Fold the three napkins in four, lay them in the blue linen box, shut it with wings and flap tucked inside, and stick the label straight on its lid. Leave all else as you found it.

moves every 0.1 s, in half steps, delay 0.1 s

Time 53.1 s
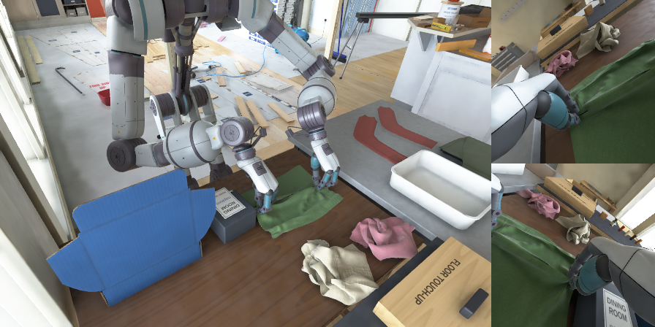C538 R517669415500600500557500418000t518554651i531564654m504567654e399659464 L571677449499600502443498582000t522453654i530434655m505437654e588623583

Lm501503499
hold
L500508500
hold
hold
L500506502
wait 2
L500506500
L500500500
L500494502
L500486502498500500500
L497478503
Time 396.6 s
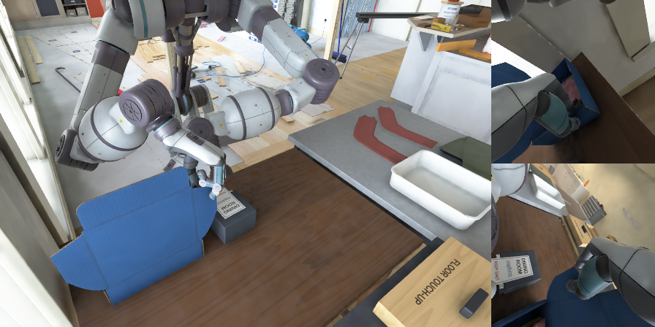C538 R479624380502597477598493480000t522544652i524573653m509554587e372638439 L449666407514597481580500560000t521459652i525434654m509444579e563596486

Rm500500496
Rt500504499i501495499m500500496
Rm500500496
Rm500501497
Rt500505499
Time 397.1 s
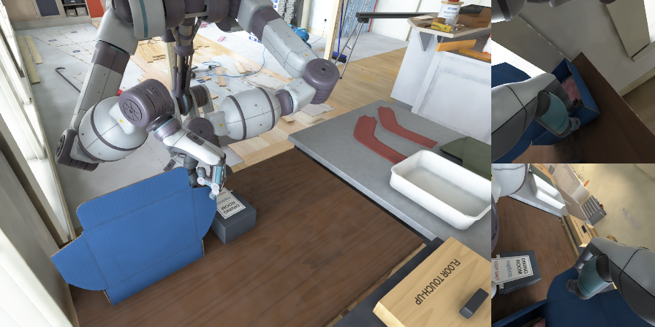C538 R479624380502597477598493480000t522544652i525572654m509554580e372638439 L449666407514597481580500560000t521459652i525434654m509444579e563596486

R500500500500498500500m500502499
R500500500500494500500m500501499
R498500502498490500500
R498500502496488499500
R496502501496486499500
R495502503498486502500t499504499i500496499
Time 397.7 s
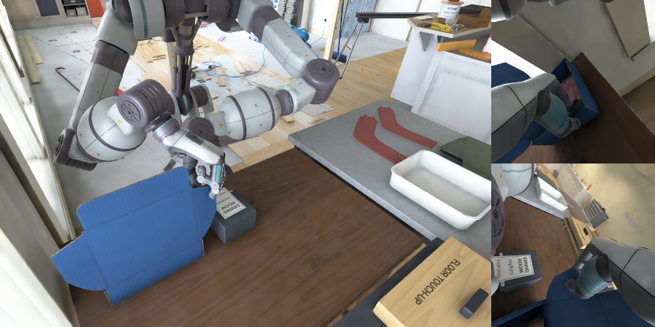C538 R479624380504597476599493486000t522545652i524572654m509556579e371637439 L449666407514597481580500560000t521459652i525434654m509444579e563596486

R495500503498484502500t499503499
R495500503496484499500
R495502503496482499500t499502499i501497499m500500501
R493502505494482499500m500500502
R490500506494480501500t498501500
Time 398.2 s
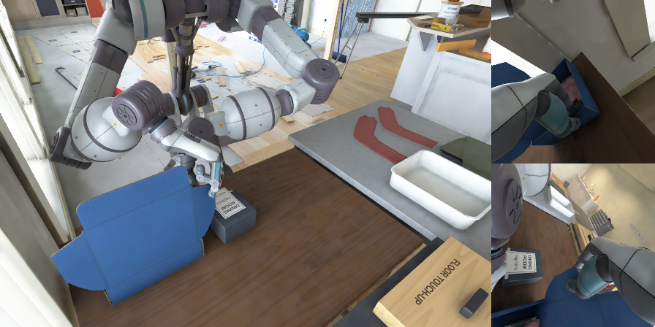C538 R478624381507596474600493499000t523545652i524573654m509556579e368636439 L449666407514597481580500560000t521459652i525434654m509444579e563596486

R490502506494480501500t498503500i501495499
R491502504494478499500t498504499i501493498
R491502504494478499500i501492498m500500499
R489502504494478499500t497503499i501494499e489496504
R489500504494478499500t497501499i501495499
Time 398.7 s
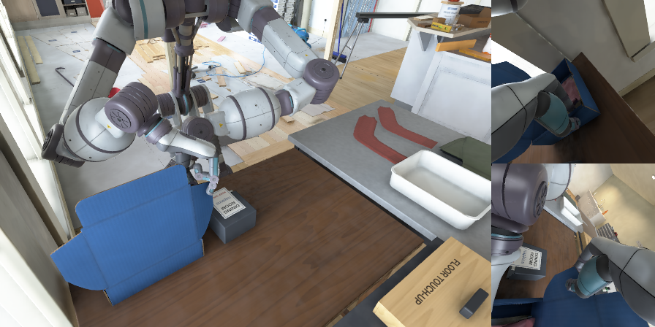C538 R476624383512595470598493517000t524545653i524574654m509556580e364634439 L449666407514597481580500560000t521459652i525434654m509444579e563596486

R489500502494478499500t496501500i501496499m500500501
R489500502494480499500t496500500i501497499m500499502
R491500502495482497500t496499500i500498499m500499504
R492502500495484497500m500499504
R492502500495484497500t497499500i500498500m500500504
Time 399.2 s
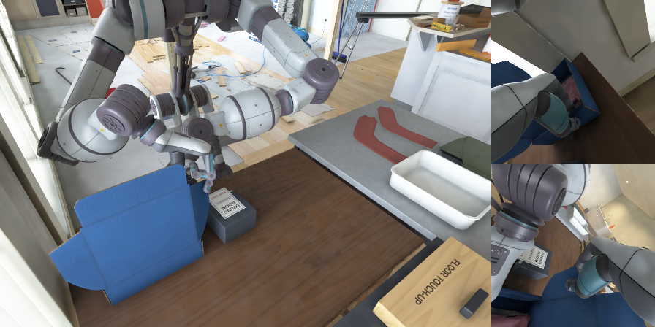C538 R474624384519593468594493534000t524544653i524575655m509555582e361632440 L449666407514597481580500560000t521459652i525434654m509444579e563596486

R492500500496484499500t497501500i501495499
R492500500496486499500t497504499i501491498m499500500
R492502498496486499500t497503499i501492498m500500497
R492502498497488497500t497502499i501495499
Rt497501499i500497499m500500499
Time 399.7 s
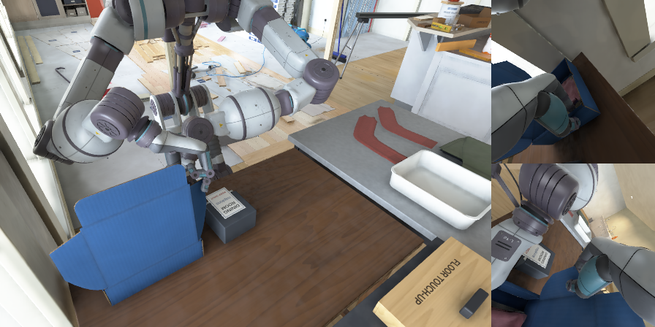C538 R473624384524591467589493546000t523544653i524574655m508555584e358631440 L449666407514597481580500560000t521459652i525434654m509444579e563596486

R498500500500496500500t498500500i501498500m500500501
Rt498499500i500499500m500500503
Ri500498499m500500503
Ri500498499
Rm500500502
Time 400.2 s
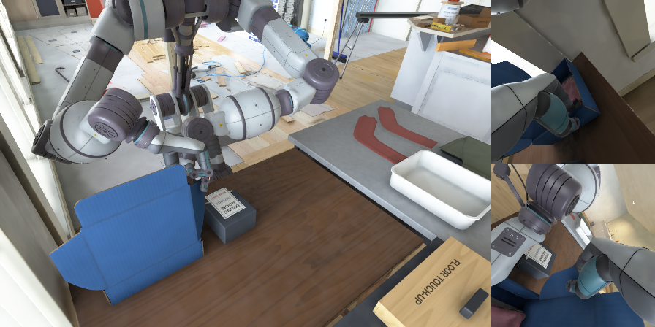C538 R472624384526591467587493549001t522543653i524575655m509555585e358631440 L449666407514597481580500560000t521459652i525434654m509444579e563596486

R496502499t499501499i501496499
R492502500498498498500t499504499i501493498m500500499
R487504503t499505499i501492498m500500496
R485504503498498500500t499506499i501491498
R484502500498498500500m500500496
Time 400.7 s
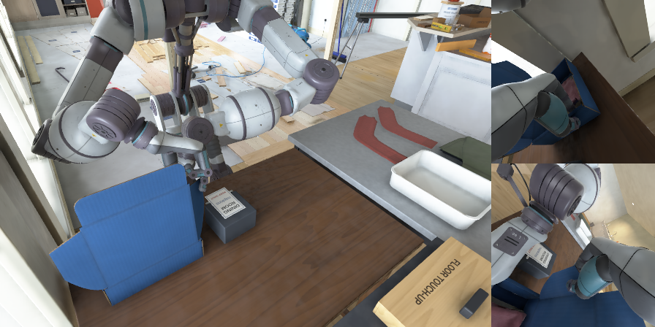C538 R471624384527590467586492550000t522545652i524574654m509555585e357631441 L449666407514597481580500560000t521459652i525433654m509444579e563596486

R484502500498498500500t500502499i501494498m500500496
R482502500498498500500t499500500i501496499m500501497
R480500500t500498500i501498499m500501499
R476500497i500498500m500500502
R476500497t499498501i500499500m500499504
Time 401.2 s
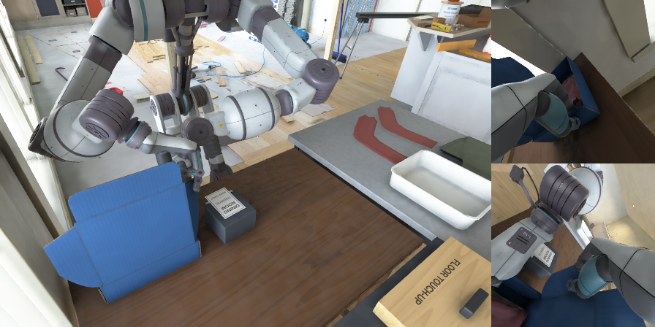C538 R467624385528590465586493551000t521545652i524574654m509555580e353631443 L449666407514597481580500560000t521458652i525433654m509444579e563596486

R477500493t500497501i499500500m500499508
R477500491t500497501i500498500
R482500490
R487502493i501495499m500500503
Ri501493498m500500503e502504502
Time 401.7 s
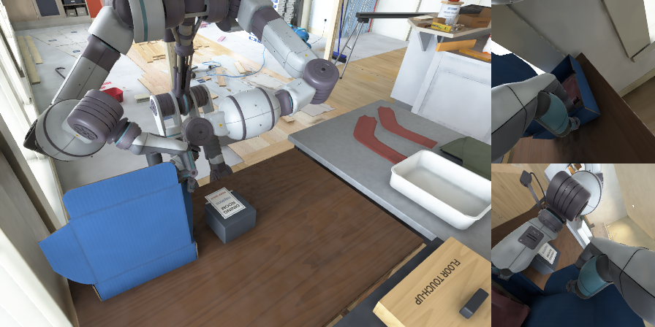C538 R462624384528590466586493551005t521542653i523580656m509554588e350630445 L449666407514597481580500560000t521458652i525433655m509444579e563596486

Ri501492498
Ri501492498m500500503
R500500500500500500500
Ri501493498
Ri501493498 Lt503493499
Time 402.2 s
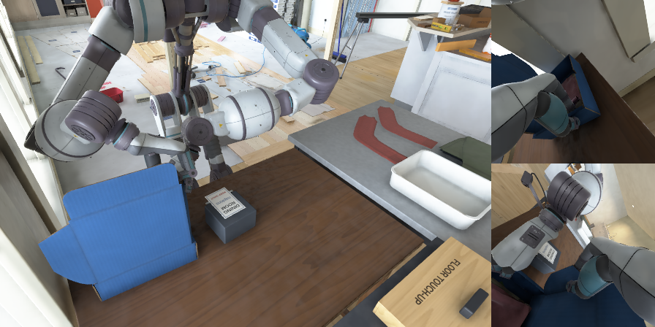C538 R462624383528590466586493551003t521542653i524576655m509554592e350630445 L449666407514597481580500560000t521458652i525433655m509444579e563596486

hold
hold
Rt500498500i501495499
Rt500495500i500500499
Rt500492500i499504499
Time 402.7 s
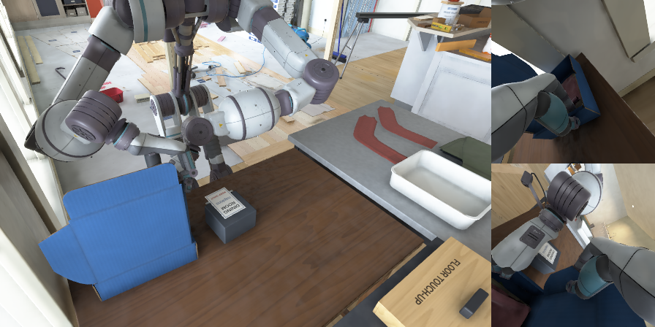C538 R462624383528590466586493551003t521541653i524575655m509554593e350630445 L449666407514597481580500560000t521458653i525433655m509444579e563596486

Rt500490500i499510499
Rt500489500i498512499
Ri499510499
Ri499507499
hold
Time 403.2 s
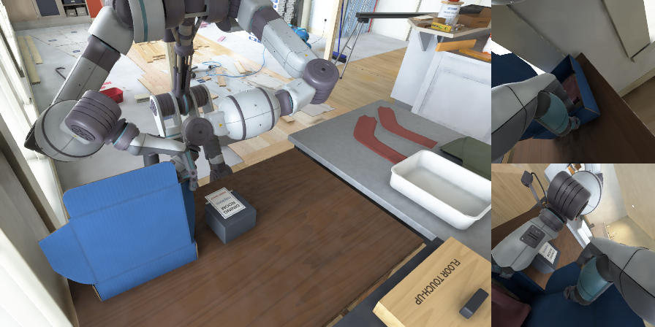C538 R462624383528590466586493551025t521527653i522591654m509554593e350630445 L449666407514597481580500560000t521458653i525433655m509444579e563596486

hold
Ri500499500
Ri500498500
Ri500497501
Ri500496501
hold
Ri500496500
Ri500496500
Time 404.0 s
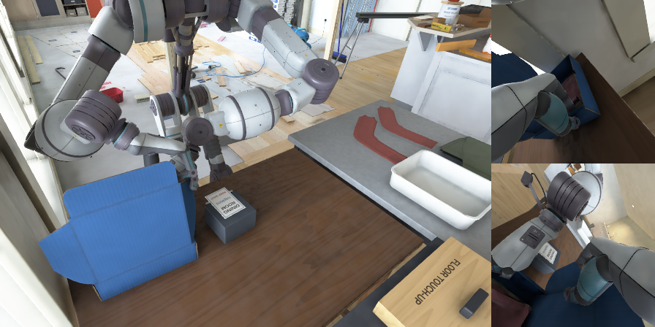C538 R462624383528590466586493551026t521526653i522592655m509554593e350630445 L449666407514597481580500560000t521458653i525433655m509444579e563596486

Ri500496500
R502502498500496500500i501496500
R504504499500492500500
R506506499500490500500i500497500
R506506501500488500500
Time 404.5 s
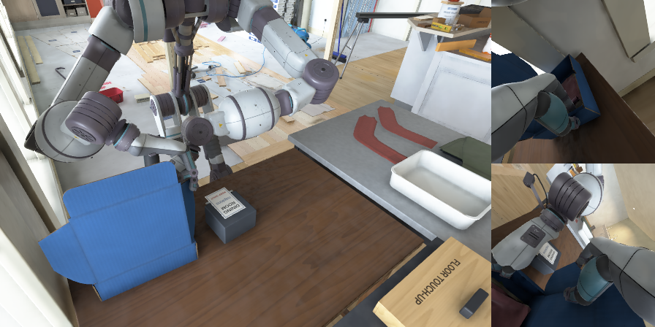C538 R462625383529590467584493554025t521526653i522589655m509554593e350630445 L449666407514597481580500560000t521458653i525433655m509444579e563596486

hold
R502502500
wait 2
Ri500500499
Lt504492498i502511497
Ri500501499 L504508501t504491498
Ri500501500 L504510501i502511496
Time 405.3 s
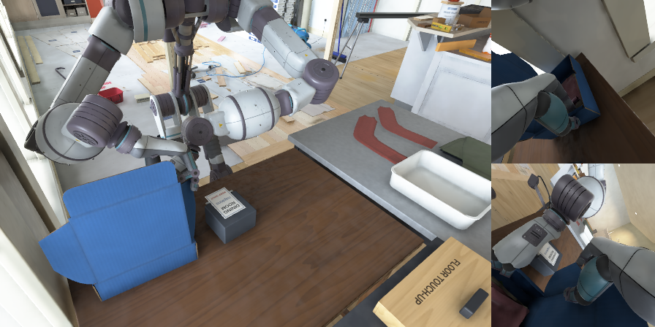C538 R463625384531590468581493557024t521526653i522588654m509554593e351630444 L449666407514597481580500560000t521458653i525433655m509444579e563596486

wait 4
Ri500500501
L502510500
hold
hold
R503500497500502502500 L503510503
R505500495502506502500
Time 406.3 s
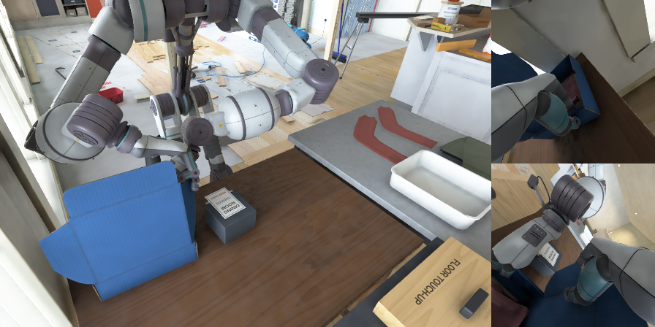C538 R463625384531590468582493557025t521526653i522590655m509554593e351630444 L449666407514597481580500560000t521458653i525433655m509444579e563596486

R508498494503508503500i500499499
R508498494505512503500
R510498492505514503500
R510498492505516503500
R512498492505516503500
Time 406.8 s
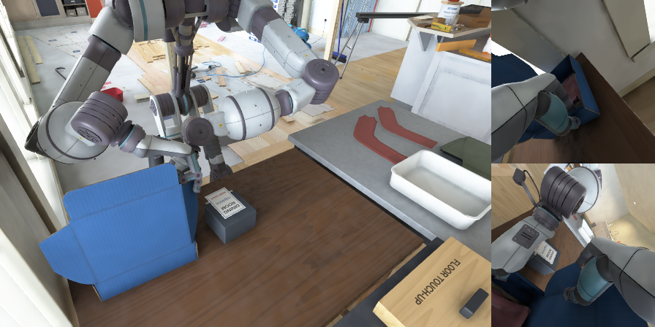C538 R465625382525592469587493549025t521526653i522589654m509554593e353629442 L449666407514597481580500560000t521457653i525433655m509444579e563596486

R514496493505518503500
R514498493505520503500
R514498493506522501500
R512498494504520501500
R511498496504518501500
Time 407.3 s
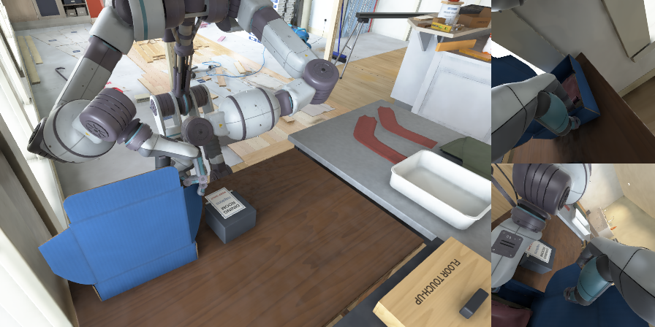C538 R468624381518594470594493533025t521526653i522589654m509554593e355629440 L449666407514597481580500560000t521457653i525433655m509444579e563596486

R509498498503514503500
R509500498504512501500
R509500498502510500500
R507502497502510500500
R504500499
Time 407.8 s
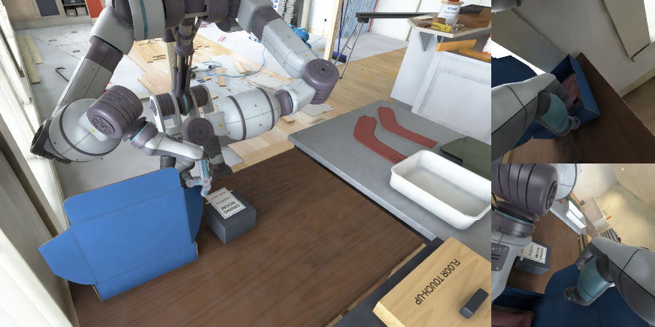C538 R470624380513595471597493522025t521526653i522589654m509554593e358630439 L449666407514597481580500560000t521457653i525433655m509444579e563596486

hold
R500500500
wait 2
Re515514505
Re532530513
Re545540518
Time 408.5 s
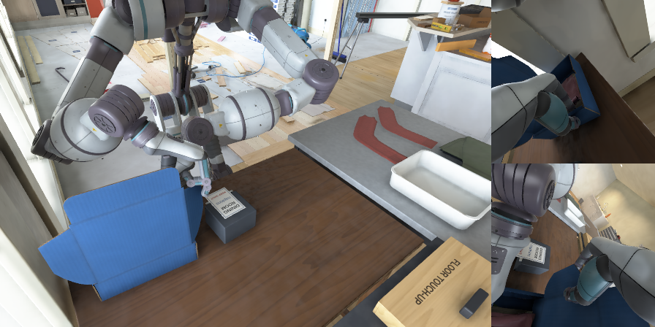C538 R470624380513595471598493520025t521526653i522589654m509554593e359631440 L449666407514597481580500560000t521457653i525433655m509444579e563596486

Re547538517
hold
Re517510506
hold
hold
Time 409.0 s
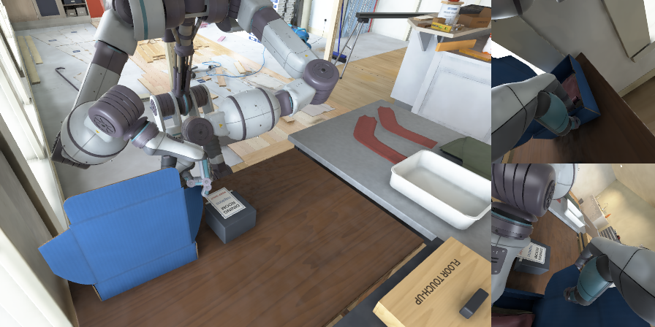C538 R470624380513595471598493521025t521526653i522589654m509554593e367638443 L449666407514597481580500560000t521457653i525433655m509444579e563596486

hold
L502512500
L502510500
Rt500504500i500498501
R502500500t501508500i501495501
R503500503t500510500i501491500
Rt500511500i501489500
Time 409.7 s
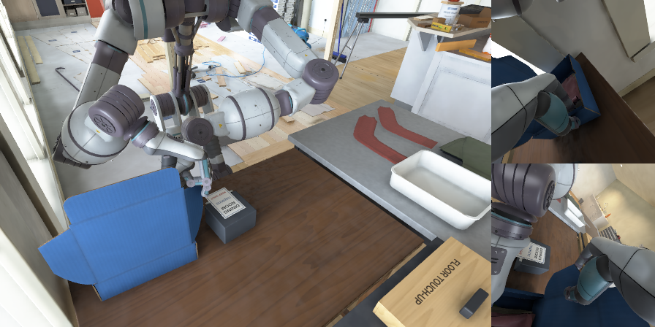C538 R470624380513595471598493520021t521530653i522588655m509554593e368638443 L449666407514597481580500560000t521458653i525433654m509444579e562596486

R503502503500498500500t500504500i501494500
R505502503498498500500t500504500i501495500
R505500505498498500500t500501499
R505500505t500504499i500494499m500500498
R505500505500498500500t500502500i500498500m499500500
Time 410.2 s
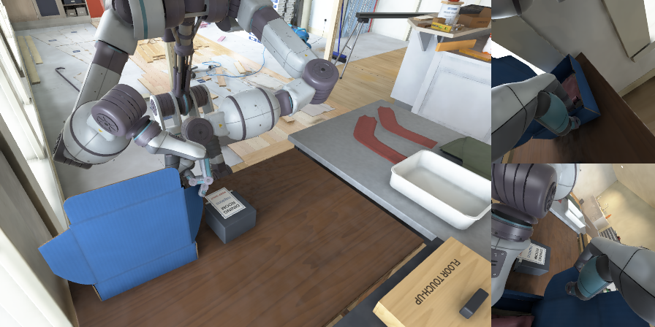C538 R471624381513594470597493521006t521539653i524577655m509554593e368639443 L449666407514597481580500560000t521458653i525433655m509444579e562596486

R505500505t500501500i500498500
R503500505500498500500t501505499i501495499m500500498
R503500503t500501500i500501500m500500501
hold
Rt499499501
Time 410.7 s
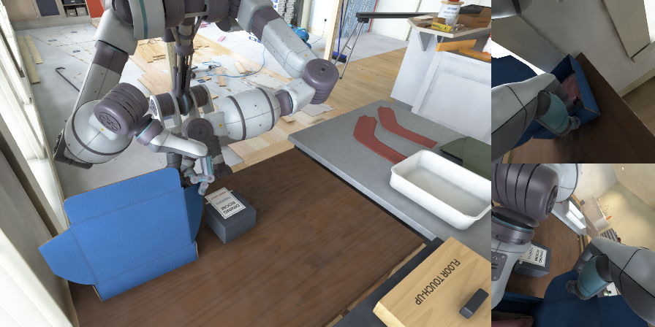C538 R472624382513594470597493523000t522543653i524572654m508554591e368639443 L449666407514597481580500560000t521458653i525433654m509444579e562596486

hold
hold
hold
R498502502498494500500
R496502501497490497500
R493502503497488497500
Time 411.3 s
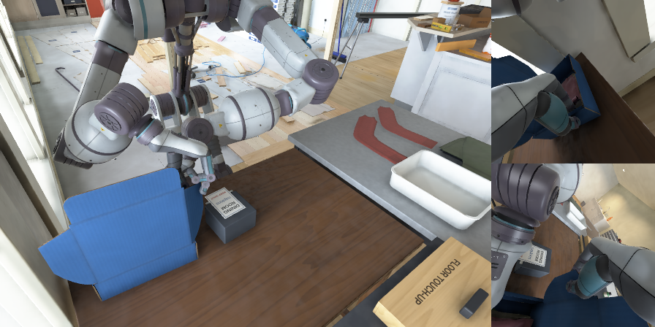C538 R472624383514594470597493525003t521541654i524575655m508554593e368639443 L449666407514597481580500560000t521458653i525433655m509444579e562596486

R493502503497488497500i500499500
R493502503496486499500
R493502503496486499500
R492502500496486499500
R491502502497484497500
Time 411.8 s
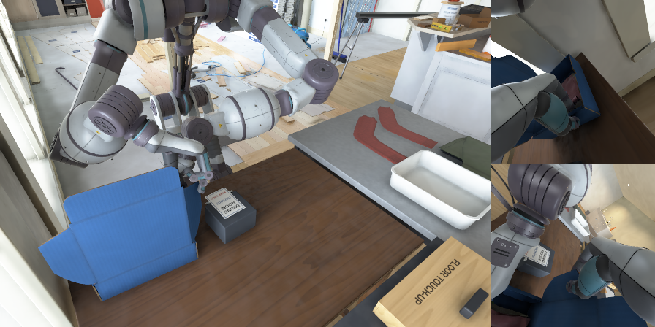C538 R470624384520593468593493536003t521541654i524575655m508554593e365638444 L449666407514597481580500560000t521458653i525433654m509444579e562596486

R491502502495484497500
R491502502495484497500
R491502502496482499500i500498500
R490500500498480500500
R490500500498480500500e497496493
